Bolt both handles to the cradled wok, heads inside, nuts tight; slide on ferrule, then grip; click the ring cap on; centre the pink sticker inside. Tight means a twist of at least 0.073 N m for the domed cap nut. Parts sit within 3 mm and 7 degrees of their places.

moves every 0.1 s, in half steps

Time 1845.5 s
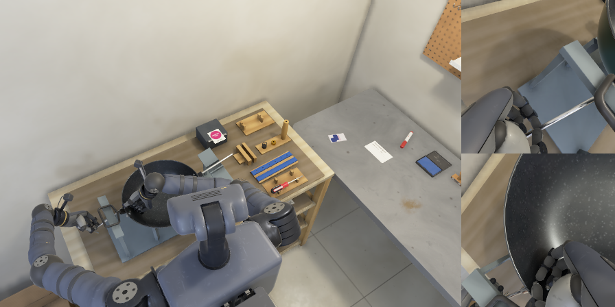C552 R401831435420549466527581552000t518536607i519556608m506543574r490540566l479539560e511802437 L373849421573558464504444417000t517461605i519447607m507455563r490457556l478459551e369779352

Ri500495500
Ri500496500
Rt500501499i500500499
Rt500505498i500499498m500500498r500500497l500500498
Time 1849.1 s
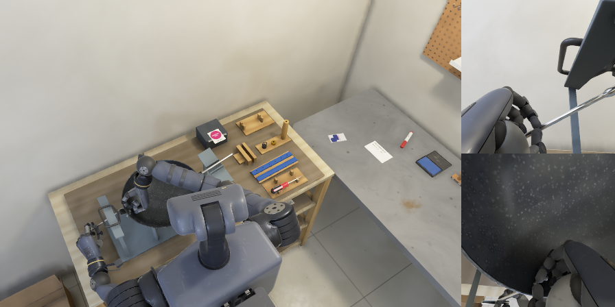C552 R401830434421549464556582490000t517536606i519554607m507544564r490543558l479542553e500800433 L370848425497529596556580478000t516461605i519447607m507455563r490457556l478459551e439834322

R500500500
hold
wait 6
Rt501503499i500497499m500500501 L501500498
R500500500505498502500t500501500i500499500 L499500497
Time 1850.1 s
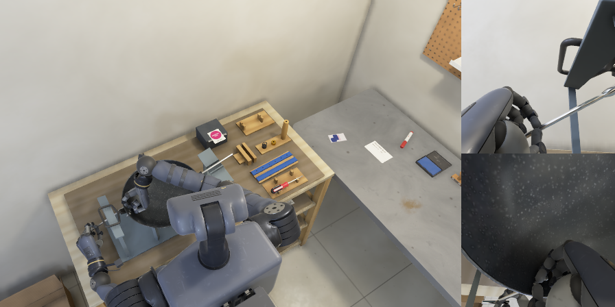C552 R401830435421549464556583490000t517536606i519554608m507544565r490543558l479542553e500800433 L371848425497529596556580478000t516461605i519447607m507455563r490457556l478459551e439834322

R500500500529484513500t500499500i500501500m500500499 L498500499
R502500501551470523500t500498500i500502500m500500499 L498500499496502498500
R502500501555468525500t500496500i500504500 L498500499481512494500
R502500501549470522500t500496500 L498498499465522486500
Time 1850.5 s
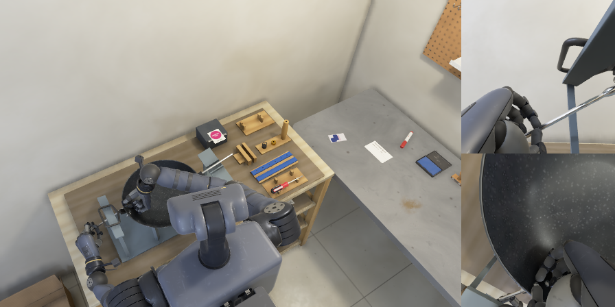C552 R401831435420549465540587529002t517533606i519557608m507544564r490543558l479542553e506802435 L371848425504538592557575467000t516461605i519447607m507455563r490457556l478459551e435834318

R500500500547474521500t500499500i499504500m500499504r500500502l500499502 L497496501458524481500e365470404
R500500500536480516500t500501500i499503500m500500506r500500503l500500503 L500498500460524482500e344448417
R500500500518490508500m500499507r500498505l500498505 L502498501464522484500e333424438
Rm500500506r500498504 L503498503467520485500e328398464
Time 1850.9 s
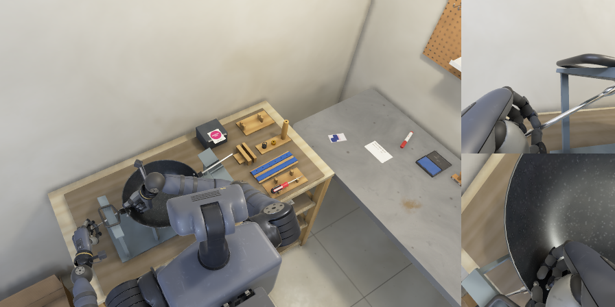C552 R401831435420549465527581552003t517533606i518560608m507543571r490541562l478540557e511804436 L371849425525561575558553438000t516461605i519447607m507455563r490457556l478459551e403824301

R502500501500500500500m500499503r500498503 L501498503467520485500e335378491
Rm499501502r500500502l501500501 L501498498467520485500e362376515
R500500500r500500502l501500501 L499500497456524480500e401398534
Rm500501501 L498504499438534472500
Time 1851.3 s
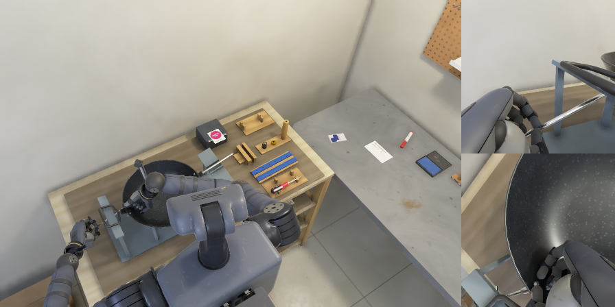C552 R402831435420549465527581552003t517533606i518560608m506543573r490540565l479539559e511803436 L372849424545575549550525417000t516461605i519447607m507455563r490457556l478459551e374800303

L497504501426540469500
L498500504425542466500
L500498504431540469500
L503496503442536474500t506474478i507527473
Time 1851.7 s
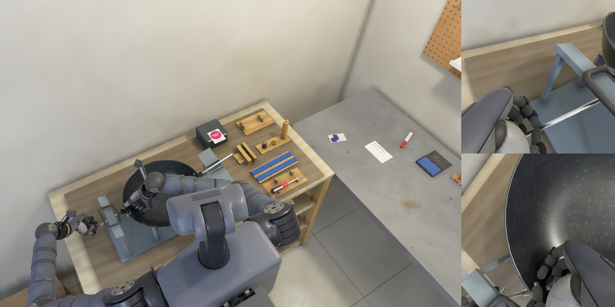C552 R401831435420549465527581552003t517533606i518560607m507544574r490540566l479539559e511803436 L372850422569572492522468408000t516461605i519447607m507455563r490457556l478459551e369794326

L504498502451532478500
L504500502456526480500
R498500499 L505498502473516488500
R496502498i500500501
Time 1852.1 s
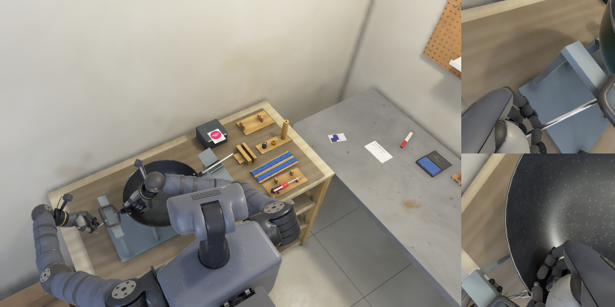C552 R401831435420549465527581552003t517534606i518560607m507544574r490540566l479539559e511803436 L372849421573558464504443418000t516461605i519447607m507455563r490457556l478459551e372790349

L506498501
Ri500501501 L506498501502502501500
hold
hold
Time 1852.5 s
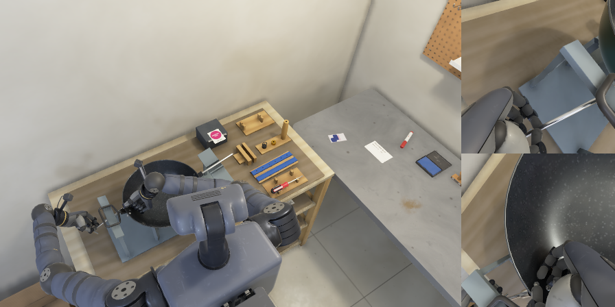C552 R401831435420549466527581552003t517534606i518560607m507544574r490540566l479539559e511803436 L372849421573558463504443418000t516460605i519447607m507455563r490457556l478459551e373789350

R497502497501500498500
R497500497t500499501
R497500497501500498500i499501501
hold
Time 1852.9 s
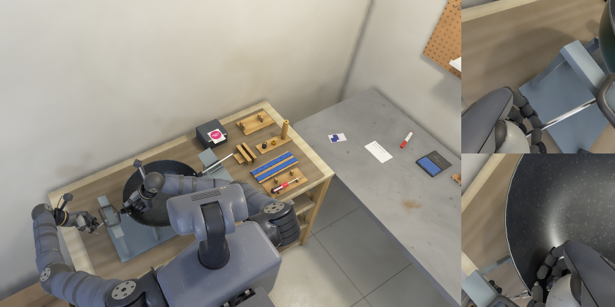C552 R401831435421550466529580552003t517534606i518560608m507544574r490540566l479539559e511803436 L372849421573558463504443418000t516460605i519447607m507455563r490457556l478459551e373789350

hold
L502502501
L500504500
L496504498
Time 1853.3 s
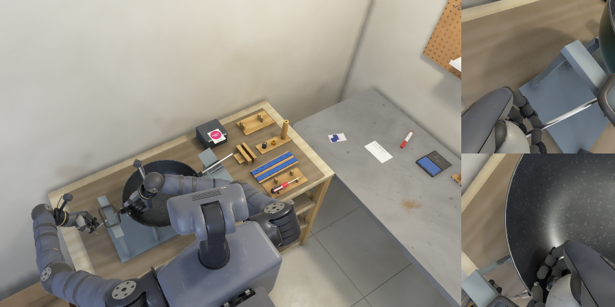C552 R401831435420550466528580552003t517534606i518561608m507544574r490540566l479539559e510803436 L372849421573558463504444418000t516461605i519447607m507455563r490457556l478459551e373789350

Rt500498501 L493506497
L489506495502498501500
L487508494505496502500
L484510491511494505500
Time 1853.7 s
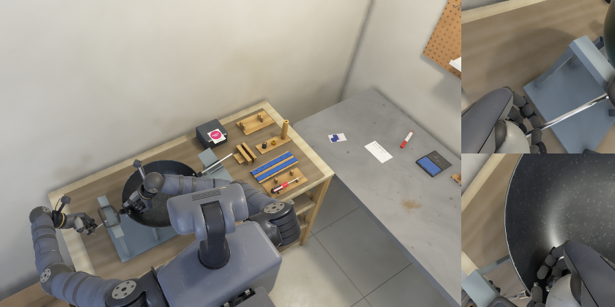C552 R401831435421550466528580552004t517533607i518561608m507544574r490540566l479539559e510803436 L370851420573560466506446416000t516461605i519447607m507455563r490457556l478459551e373790350

L479512488515492507500
L477512487517492506500
L478510490515492505500
L487506494509494504500
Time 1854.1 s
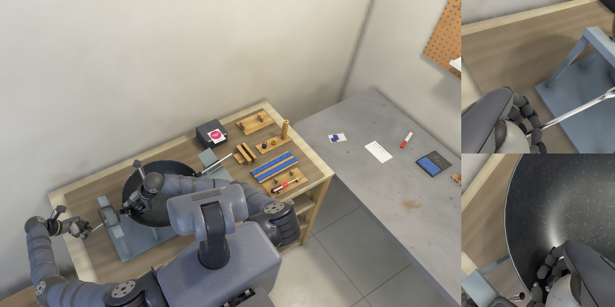C552 R401831435421550466528580552004t517533607i518561608m507544574r490540566l479539559e510803436 L365854418571566477513456411000t516461605i519447607m507455563r490457556l478459551e371792341

hold
L500500500
Rt501500500
L500498500498500499500
L508494501493500497500
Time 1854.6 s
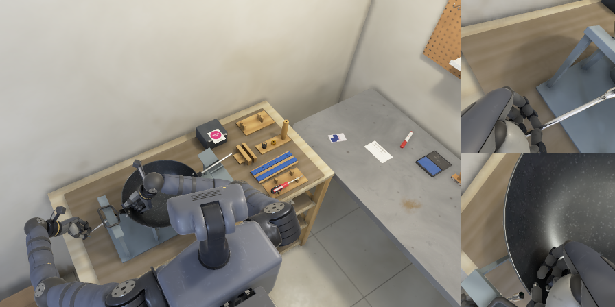C552 R401831435421550466528580552004t518533607i518561608m507544574r490540566l479539559e510803436 L365854418571567478514456411000t516461605i519447607m507455563r490457556l478459551e371792340

Ri500499499 L517490506486500496500
L521488507485500495500
Rt499500500 L519486506485502495500
L514490504488502497500
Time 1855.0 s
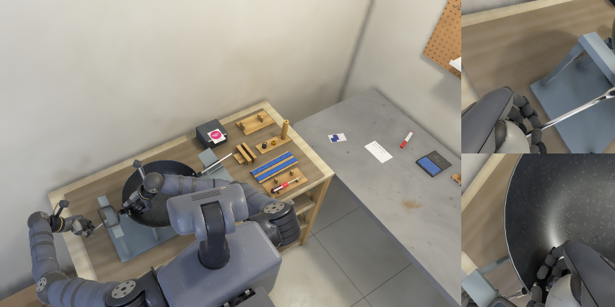C552 R401831435421550466528580552004t518533606i518560607m507544574r490540566l479539559e510803436 L369851419573561471512446416000t516461605i519447607m507455563r490457556l478459551e371791344

L509494504492502499500
L507496503495502498500
L507494503495504498500
L507494503495504498500
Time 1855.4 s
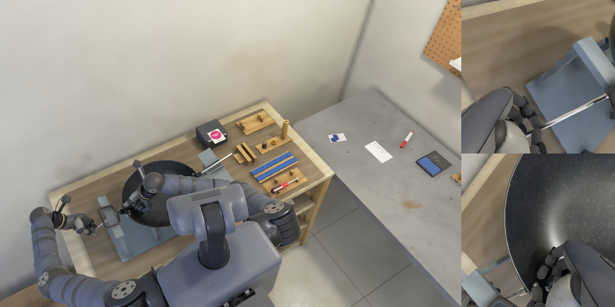C552 R401831435421550466529580552004t517533606i518560607m507544574r490540566l479539559e510803436 L370850420574559466509442419000t516461605i519447607m507455563r490457556l478459551e372790348

L505496502495502498500
L504498502
hold
hold
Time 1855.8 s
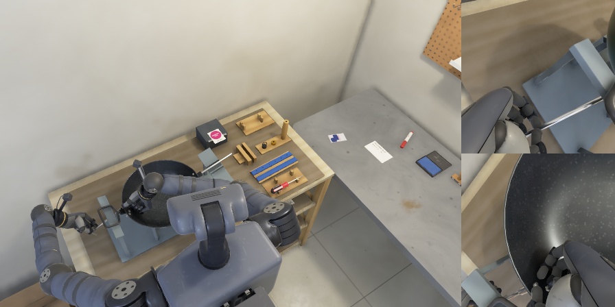C552 R401831435421550466529580552004t517533606i518560607m507544574r490540566l479539559e510803436 L371850420574557464508440421000t516461605i519447607m507455563r490457556l478459551e372789350

L501498498
R503500499 L503498499
L503498499
R500500500 L504496502
